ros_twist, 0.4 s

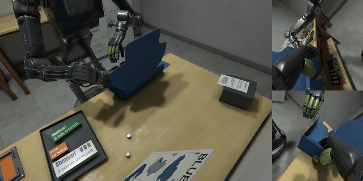R 472 -111 816, -1 15 -99, -10 98 15, 27, tips 15 33 123, 21 75 125, 4 75 125, -12 74 122, -28 74 109. L 320 37 851, 28 -9 -95, -18 97 -15, 69, tips 15 -5 124, 21 -89 125, 4 -89 125, -13 -89 121, -27 -87 110. Base. Camera 965 -392 1327, -55 47 -70, 68 73 -5

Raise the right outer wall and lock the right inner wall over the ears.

right_twist: {linear: {x: 0.000, y: -0.001, z: 0.000}, angular: {x: 0.00, y: 0.00, z: 0.00}}
right_gripper: {position: 0.012}
right_thumb: {thumb_x: 0.000, thumb_y: 0.000, thumb_z: 0.000}
right_index: {index_x: 0.000, index_y: 0.000, index_z: 0.000}
right_middle: {middle_x: 0.000, middle_y: 0.000, middle_z: 0.000}
right_ring: {ring_x: 0.000, ring_y: 0.000, ring_z: 0.000}
right_little: {little_x: 0.000, little_y: 0.000, little_z: 0.000}
left_twist: {linear: {x: 0.002, y: -0.114, z: -0.053}, angular: {x: 0.02, y: 0.00, z: -0.02}}
left_gripper: {position: 0.069}
left_thumb: {thumb_x: 0.000, thumb_y: 0.000, thumb_z: 0.000}
left_index: {index_x: 0.000, index_y: 0.000, index_z: 0.000}
left_middle: {middle_x: 0.000, middle_y: 0.000, middle_z: 0.000}
left_ring: {ring_x: 0.000, ring_y: 0.000, ring_z: 0.000}
left_little: {little_x: 0.000, little_y: 0.000, little_z: 0.000}
cmd_vel: {linear: {x: 0.000, y: 0.000}, angular: {z: 0.000}}
